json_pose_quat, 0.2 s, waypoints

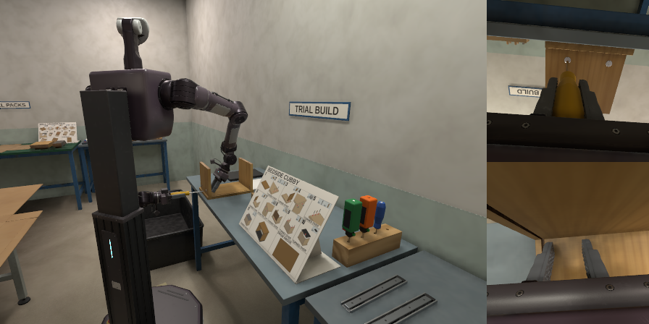R 429 -149 43, -38 39 -84, 71 70 0, 36. L 305 -21 39, 70 -71 -2, 71 70 0, 27. Base. Camera -808 -802 556, 91 34 -24, 35 -94 0
{"right": {"position": [0.429, -0.149, 0.043], "rotation": [0.263, -0.371, -0.884, -0.110], "gripper": 0.036}, "left": {"position": [0.305, -0.021, 0.039], "rotation": [0.646, 0.277, 0.658, -0.270], "gripper": 0.027}, "base": [0.000, 0.000, 0.000]}

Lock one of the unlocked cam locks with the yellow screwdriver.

{"right": {"position": [0.426, -0.146, 0.043]}, "left": {"position": [0.307, -0.024, 0.040], "rotation": [0.647, 0.269, 0.659, -0.272], "gripper": 0.000}}
